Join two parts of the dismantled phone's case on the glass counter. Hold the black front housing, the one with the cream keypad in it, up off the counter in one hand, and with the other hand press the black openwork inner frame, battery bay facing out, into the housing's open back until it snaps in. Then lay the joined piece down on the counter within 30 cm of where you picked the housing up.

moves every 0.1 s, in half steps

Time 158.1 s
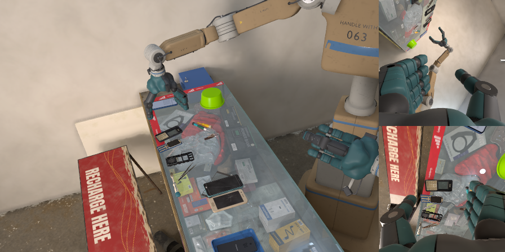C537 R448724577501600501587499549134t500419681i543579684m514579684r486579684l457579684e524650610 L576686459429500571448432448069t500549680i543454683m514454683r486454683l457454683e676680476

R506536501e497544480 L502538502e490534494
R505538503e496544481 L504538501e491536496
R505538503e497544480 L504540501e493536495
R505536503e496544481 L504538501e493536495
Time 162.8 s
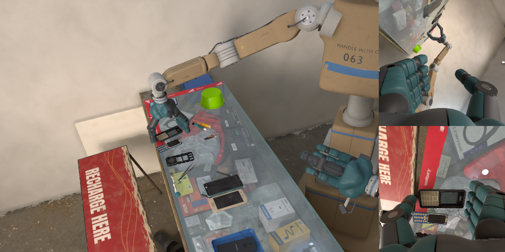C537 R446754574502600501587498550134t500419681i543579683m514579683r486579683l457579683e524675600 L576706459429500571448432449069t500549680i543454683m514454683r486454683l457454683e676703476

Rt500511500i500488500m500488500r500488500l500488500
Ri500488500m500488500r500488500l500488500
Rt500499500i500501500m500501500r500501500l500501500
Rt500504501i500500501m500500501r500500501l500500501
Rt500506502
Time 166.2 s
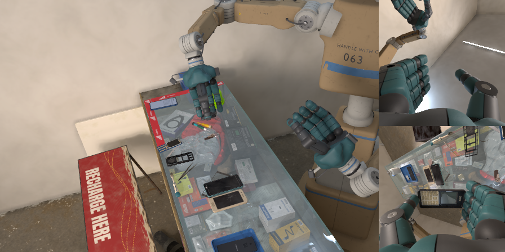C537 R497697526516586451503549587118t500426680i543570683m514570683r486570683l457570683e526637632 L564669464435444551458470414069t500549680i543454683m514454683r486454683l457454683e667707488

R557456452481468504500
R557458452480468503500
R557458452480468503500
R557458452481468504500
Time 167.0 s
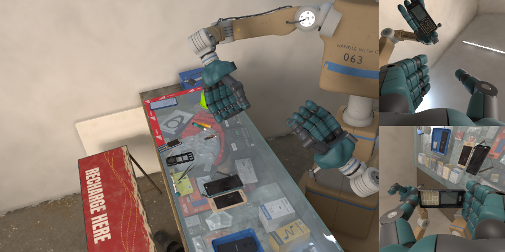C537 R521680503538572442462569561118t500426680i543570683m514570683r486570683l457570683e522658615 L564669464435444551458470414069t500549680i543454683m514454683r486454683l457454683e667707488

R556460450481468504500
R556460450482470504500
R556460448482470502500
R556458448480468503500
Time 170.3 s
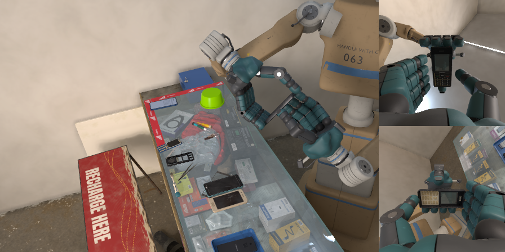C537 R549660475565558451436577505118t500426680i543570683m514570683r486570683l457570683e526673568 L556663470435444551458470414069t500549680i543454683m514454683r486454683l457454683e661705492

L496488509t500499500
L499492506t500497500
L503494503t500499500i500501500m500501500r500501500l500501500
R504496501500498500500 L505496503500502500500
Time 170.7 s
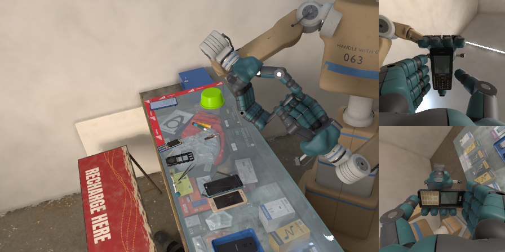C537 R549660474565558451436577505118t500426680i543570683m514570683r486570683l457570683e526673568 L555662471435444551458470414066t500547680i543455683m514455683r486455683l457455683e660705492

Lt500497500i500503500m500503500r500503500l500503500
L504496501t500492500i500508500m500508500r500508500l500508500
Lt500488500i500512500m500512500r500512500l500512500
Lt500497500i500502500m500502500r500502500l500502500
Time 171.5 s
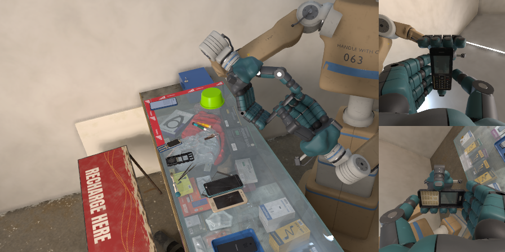C537 R549660474566558451436577505118t500426680i543570683m514570683r486570683l457570683e526673568 L555661471436444552457470415050t500539680i543463683m514463683r486463683l457463683e660705492

R502496502 Lt500480494i500510498m500510498r500510498l500510498
hold
Lt500480495
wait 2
Rt500508501i500497501m500496501r500496501l500497501
Rt500501500i500501500m500501500r500501500l500501500
R502496502t500499500
Rt500498500i500501500m500501500r500501500l500501500
Rt500498500i500502500m500502500r500502500l500502500
Rt500497500i500503500m500503500r500503500l500503500
Rt500494500i500506500m500506500r500506500l500506500
Ri500505500m500505500r500505500l500505500
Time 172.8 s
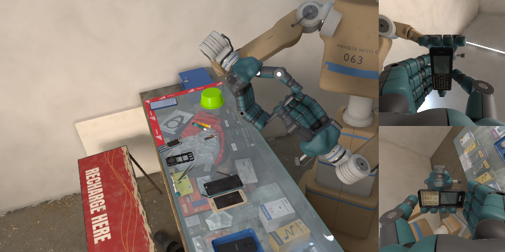C537 R549660474566558451436577505127t500422680i543575683m514575683r486575683l457575683e526673568 L555662471436444552457470415049t500538680i543463683m514463683r486463683l457463683e660705492

Rt500497500i500503500m500503500r500503500l500503500
hold
R499492504
R488484511
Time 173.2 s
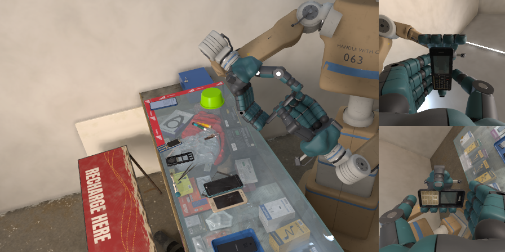C537 R548659475566558451436577505133t500419680i543577683m514577683r486577683l457577683e526673568 L555662471436444552457470415049t500538680i543463683m514463683r486463683l457463683e660705492

R476476520
R463470527498500502500
R447480527498502509500
R427500521497504515500
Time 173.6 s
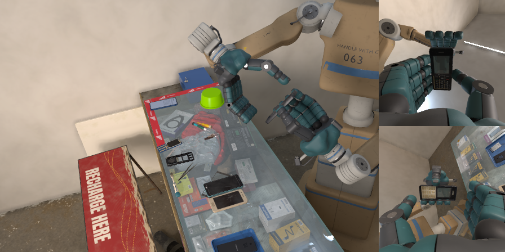C537 R538655480563560450433574505133t500419680i543577683m514577683r486577683l457577683e522667572 L555661471436444552457470415049t500538680i543463683m514463683r486463683l457463683e660705492

R417524515496504519500
R416546509496504526500
R421562506496502530500t500502500i500499500m500499500r500499500l500499500
R424570507501502531500t500506502i500498501m500498501r500498501l500498501
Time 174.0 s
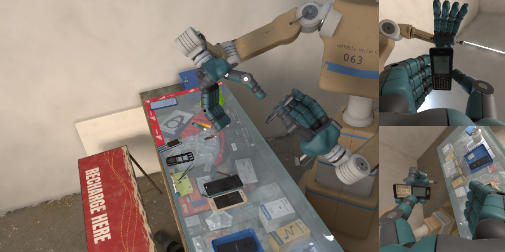C537 R518667482550569448420561504132t500420680i543577683m514577683r486577683l457577683e521665576 L555662471435444552457470415049t500538680i543463683m514463683r486463683l457463683e660705492

R427570513503502530500t500503500i500497500m500497500r500497500l500497500
R428570518505500530500t500504501i500498500m500498500r500498500l500498500
R428572525507498529500t500509501i500496500m500496500r500496500l500496500
R431572530509496529500t500501500i500499500m500499500r500499500l500499500
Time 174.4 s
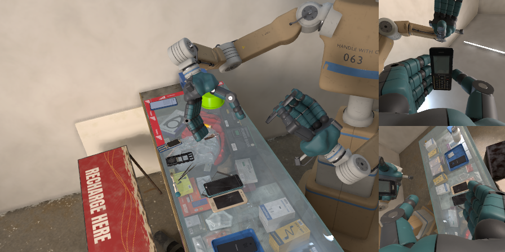C537 R502683486536579451410543504123t500425681i543574684m514574684r486574684l457574684e521667579 L555662471435444552457470415049t500538680i543463683m514463683r486463683l457463683e660705492

R432572536511496528500t500506500i500497500m500497500r500497500l500497500
R434570542513494528500t500497499i500500499m500500499r500500499l500500499
R437568545513492528500i500501500m500501500r500501500l500501500
R438568551516492527500i500501500m500501500r500501500l500501500
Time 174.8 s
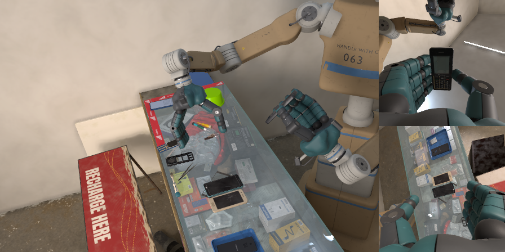C537 R486699495522589460403525501123t500425681i543574683m514574683r486574683l457574683e522670581 L555662471435444552457470415049t500538680i543463683m514463683r486463683l457463683e660705492

R442566559518490527500
R444562562520488524500
R446562568521488522500
R451558571521486520500
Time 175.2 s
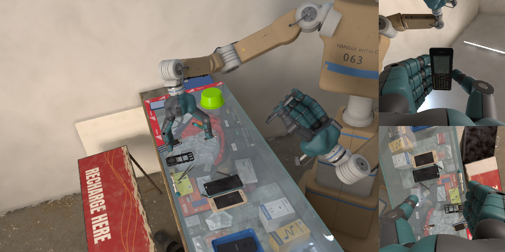C537 R473713509510596475401509494124t500424680i543574683m514574683r486574683l457574683e522672583 L555662471435444552457470415049t500538680i543463683m514463683r486463683l457463683e660705492

R453558574523486519500
R458558575524486517500
R463562570524486515500
R469564562521486512500
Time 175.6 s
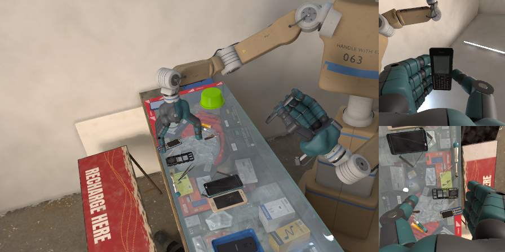C537 R463727525502600492401501484124t500423680i543574683m514574683r486574683l457574683e523675585 L555662471435444552457470415049t500538680i543463683m514463683r486463683l457463683e660705492

R481566550516490509500
R489566533512494506500
R496560517507496505500
R504552507
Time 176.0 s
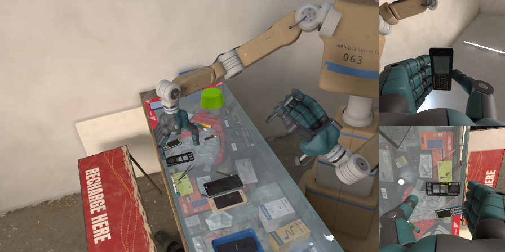C537 R460741531500600499402500479124t500423680i543574683m514574683r486574683l457574683e526680585 L555662471435444552457470415049t500538680i543463683m514463683r486463683l457463683e660705492

R507540503
R507530503
R505516503
R504504501
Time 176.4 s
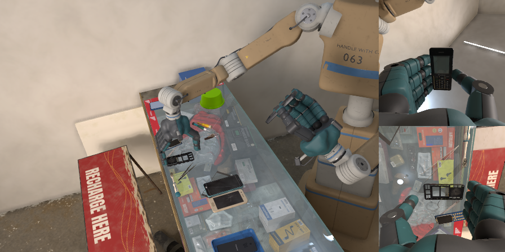C537 R461748532499600499402499479124t500423680i543574683m514574683r486574683l457574683e527683584 L555662471435444552457470415049t500538680i543463683m514463683r486463683l457463683e660705492

hold
hold
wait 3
R502498500
R502502498
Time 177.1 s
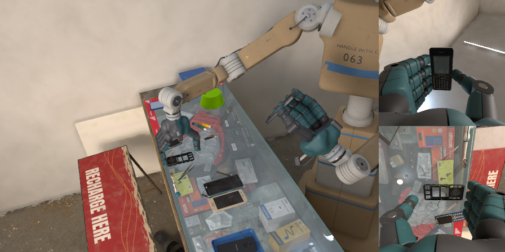C537 R461748531499600499402499479124t500423680i543574683m514574683r486574683l457574683e527683584 L555662471436444552457470415049t500538680i543463683m514463683r486463683l457463683e660705492

R501504494
R501502494
R503500493
R501502496
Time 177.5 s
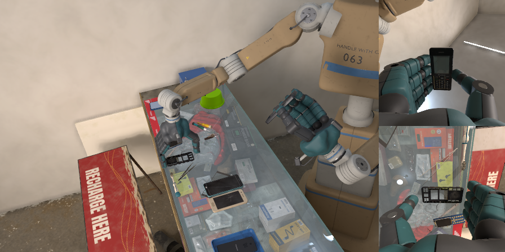C537 R460750530499600499402499479124t500423680i543574683m514574683r486574683l457574683e527683581 L555662471435444552457470415049t500538680i543463683m514463683r486463683l457463683e660705492

R502504498
R504506501
R505506503
R505506503
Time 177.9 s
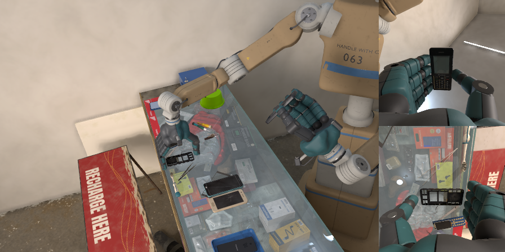C537 R460752529499600499402499479124t500423680i543574683m514574683r486574683l457574683e528683580 L555662471435444552457470415049t500538680i543463683m514463683r486463683l457463683e660705492

R504504501
R504502501
R504500501
R507494503
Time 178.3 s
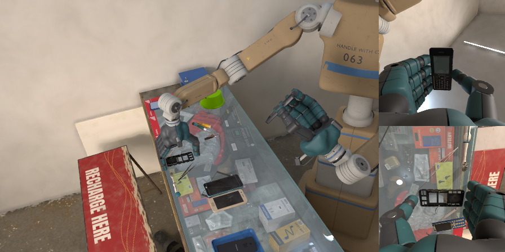C537 R459753529499600499402499479125t500423680i543574683m514574683r486574683l457574683e528683579 L555662471436444552457470415049t500538680i543463683m514463683r486463683l457463683e660705492

R507494503
hold
hold
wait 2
R504498501
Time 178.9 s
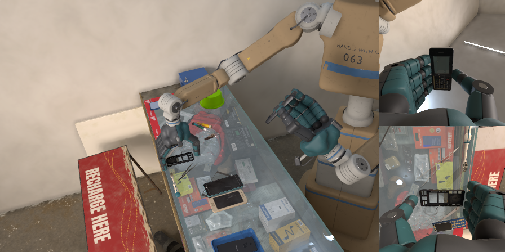C537 R460753529499600499402499479125t500423680i543574683m514574683r486574683l457574683e528683579 L555662471436444552457470415049t500538680i543463683m514463683r486463683l457463683e660705492

R504502501t500503500i500497500m500497500r500497500l500497500
Rt500509500i500491500m500491500r500491500l500491500
R504500501500500502500t500502500i500499500m500499500r500499500l500499500
Rt500507501i500498500m500498500r500498500l500498500
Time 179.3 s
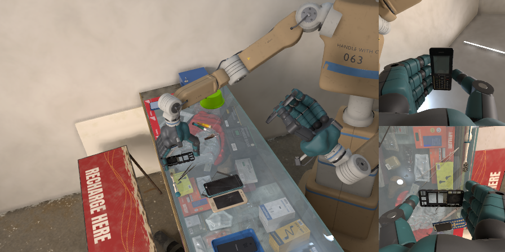C537 R460753529500600500402500478118t500425680i543569683m514569683r486569683l457569683e528683578 L555662471436444552457470415049t500538680i543463683m514463683r486463683l457463683e660705492

Rt500512501i500497500m500497500r500497500l500497500
Rt500514502i500495501m500495501r500495501l500495501 Lt500481496r500510498l500510498
hold
Rt500512501i500495500m500495500r500495500l500495500
Rm500495500r500495500
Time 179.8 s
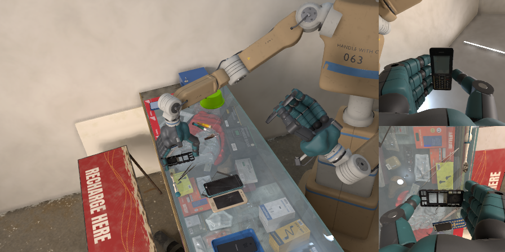C537 R460753529500600500402500478112t500429680i543567684m514567684r486567684l457567684e528683578 L555662471436444552457470415049t500539680i543463683m514463683r486463683l457463683e660705492

hold
hold
R502488502t500512501
R502472502
R502450502
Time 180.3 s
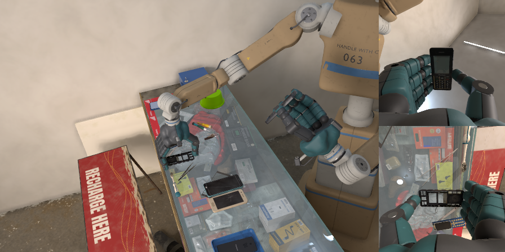C537 R459751529499600500402499479112t500429680i543567683m514567683r486567683l457567683e528682579 L555662471435444552457470415049t500539680i543463683m514463683r486463683l457463683e660705492

R504436499498502500500
R508420488494504499500
R515412474491508496500
R526410459486512493500
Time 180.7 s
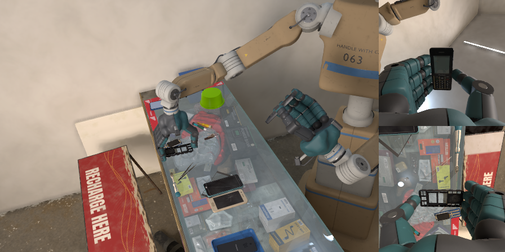C537 R460736526499600496402499482112t500429680i543567683m514567683r486567683l457567683e525678581 L555662471436444552457470415049t500539680i543463683m514463683r486463683l457463683e660705492

R533414447481514490500
R538420440479514488500
R543422437476516485500
R549426435478516483500
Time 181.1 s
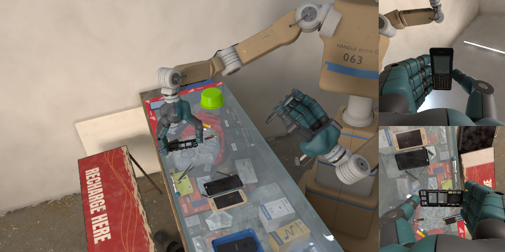C537 R468719513506598481400505493112t500429680i543567683m514567683r486567683l457567683e523673581 L555662471436444552457470415049t500539680i543463683m514463683r486463683l457463683e660705492

R552426439478516483500
R555426442479514480500
R555424446481514478500
R556422450480512476500
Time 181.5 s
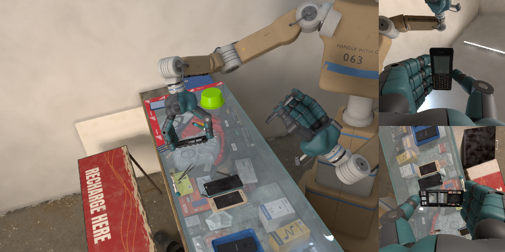C537 R479704499516593466402518502112t500429680i543567683m514567683r486567683l457567683e522670580 L555662471436444552457470415049t500539680i543463683m514463683r486463683l457463683e660705492

R560420456482510475500
R563420461484508475500
R566418464486508474500
R567420470488506474500
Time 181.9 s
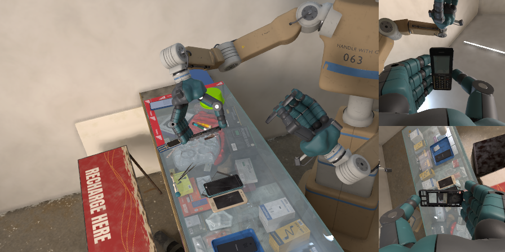C537 R490690491527585455406534506112t500429680i543567683m514567683r486567683l457567683e521666579 L555662471436444552457470415049t500539680i543463683m514463683r486463683l457463683e660705492

R568418476490504474500
R570418482492504473500
R573418485494502473500
R574420491496500472500
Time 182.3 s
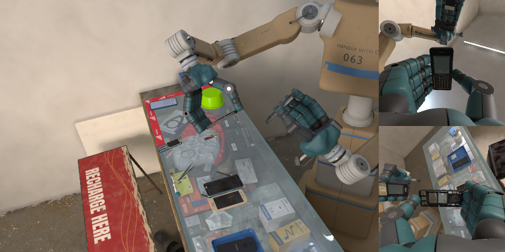C537 R506670485542574448416553507112t500429680i543567683m514567683r486567683l457567683e520663578 L555662471436444552457470415049t500539680i543463683m514463683r486463683l457463683e660705492

R573420498498498472500
R577424503500496471500
R579430504500496473500
R580444502503494477500
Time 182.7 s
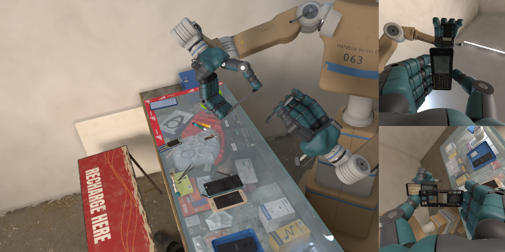C537 R522655485557564449428569506112t500429680i543567683m514567683r486567683l457567683e520660577 L555662471436444552457470415049t500539680i543463683m514463683r486463683l457463683e660705492

R577462497504494481500
R569486488503496485500
R560506482500498490500
R545516481
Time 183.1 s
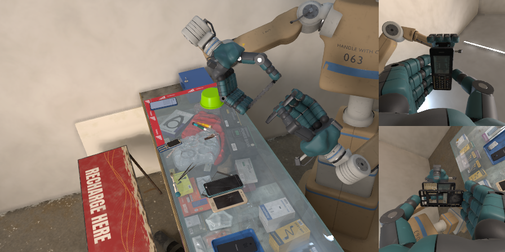C537 R537651483565559452435576507112t500429680i543567683m514567683r486567683l457567683e521663574 L555662471436444552457470415049t500539680i543463683m514463683r486463683l457463683e660705492

R533518482500498498500
R522512489
R517506492
R512502497
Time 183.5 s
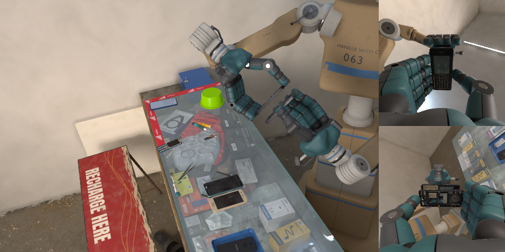C537 R542655479566558452436577506112t500429680i543567683m514567683r486567683l457567683e523667571 L555662471436444552457470415049t500539680i543463683m514463683r486463683l457463683e660705492

R508500500
hold
hold
hold
R506498499
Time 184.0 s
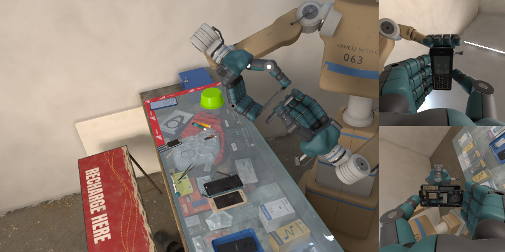C537 R542655479566558452436577506112t500429680i543567683m514567683r486567683l457567683e523667571 L555662471436444552457470415049t500539680i543463683m514463683r486463683l457463683e660705492

R510498498498500500500
R510500498
R510500498
R510500498500500498500
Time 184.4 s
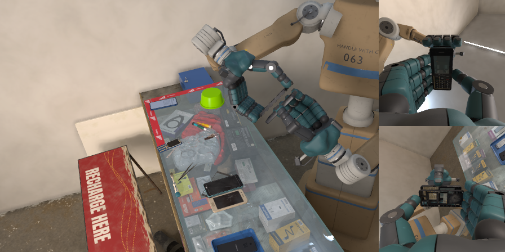C537 R544656478566558452436577505112t500429680i543567683m514567683r486567683l457567683e523668571 L555662471436444552457470415049t500539680i543463683m514463683r486463683l457463683e660705492

R507500496
R507500496
R510500498498500500500
R512502497
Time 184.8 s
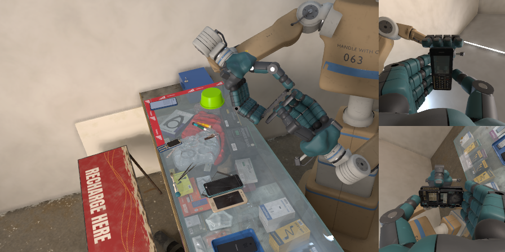C537 R545657477566557451437577504112t500429680i543567683m514567683r486567683l457567683e524670570 L555662471436444552457470415049t500539680i543463683m514463683r486463683l457463683e660705492

R510504498
R510502498
R510500498
R510500498
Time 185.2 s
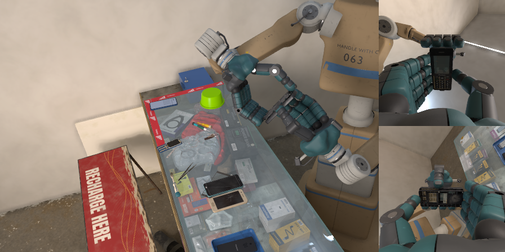C537 R546658476566557451437577504112t500429680i543567683m514567683r486567683l457567683e524671569 L555662471436444552457470415049t500539680i543463683m514463683r486463683l457463683e660705492

hold
R506498501
R506498501
R506500499
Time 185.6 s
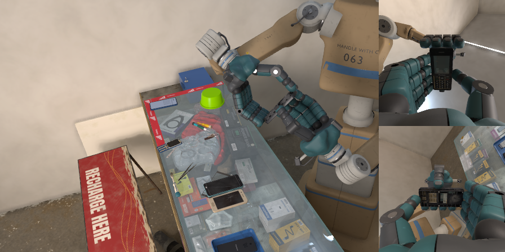C537 R547659476566557451437577504112t500429680i543567683m514567683r486567683l457567683e525672569 L555662471436444552457470415049t500539680i543463683m514463683r486463683l457463683e660705492

R506500499
R506500499
R506498501
hold
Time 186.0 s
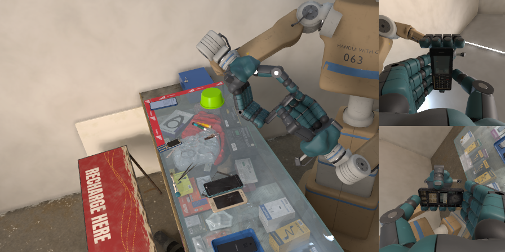C537 R547659476566557451437577504112t500429680i543567683m514567683r486567683l457567683e525672569 L555662471435444552457470415049t500539680i543463683m514463683r486463683l457463683e660705492

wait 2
Rt500506500i500498500m500498500r500498500l500498500
Rt500499500i500499500m500499500r500499500l500499500
Ri500501500m500501500r500501500l500501500
Rt500498500i500502500m500502500r500502500l500502500
Rt500498500i500503500m500503500r500503500l500503500
Rt500497500i500503500m500503500r500503500l500503500
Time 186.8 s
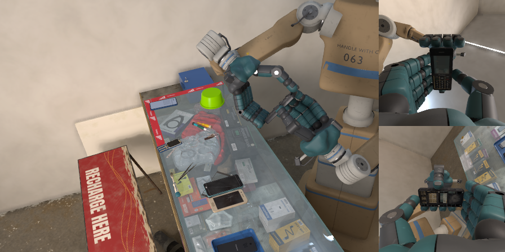C537 R547659476566557451437577504116t500427680i543569683m514569683r486569683l457569683e525672569 L555662471436444552457470415049t500539680i543463683m514463683r486463683l457463683e660705492

Ri500503500m500503500r500503500l500503500
hold
R504496501
hold
R502494502t500500501
R499492504
